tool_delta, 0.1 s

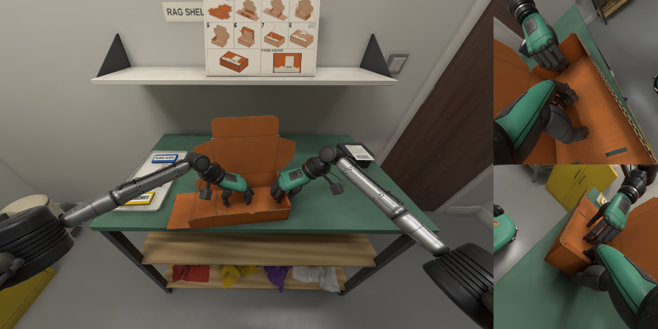R 141 477 382, -1 100 8, -100 -1 -5, 3, tips 14 51 123, 20 69 124, 4 70 124, -12 71 121, -27 72 109. L -34 483 374, 0 100 2, -98 0 -18, 55, tips 15 -13 124, 21 -84 125, 4 -82 125, -13 -82 121, -27 -84 109. Base. Head 0 33. Camera 1321, 0 63 78, 100 0 0

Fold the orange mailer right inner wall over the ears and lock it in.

R500500504498496499497t509536478i500484495m500492498r500494499l499497500 L501503513501501500504t502502501i500498500m500500500r500500500l500500500 B500500500
